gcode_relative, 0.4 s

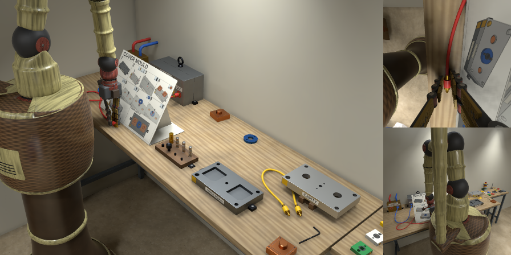R 360 -65 23, -7 -6 -100, 94 -32 -5, 18. Base. Camera -1005 -1161 1058, 76 39 -53, 47 -88 2

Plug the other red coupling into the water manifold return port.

G91 G1 X9.1 Y10.0 Z52.1 A0.0 B0.0 C0.0 S0.0
